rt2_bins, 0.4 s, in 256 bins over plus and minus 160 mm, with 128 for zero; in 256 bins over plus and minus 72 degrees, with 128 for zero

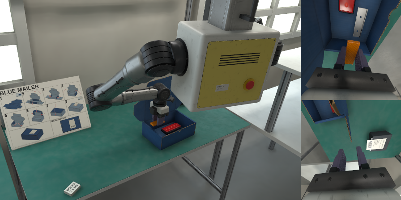R 500 -176 1069, 0 0 -100, 95 30 0, 31. L 330 73 932, 0 0 -100, -96 -27 0, 27. Base. Camera -767 589 1733, 80 -34 -49, -35 -93 7

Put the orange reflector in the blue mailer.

0 128 128 128 128 128 128 170 139 57 127 128 129 130 198 128 128 128
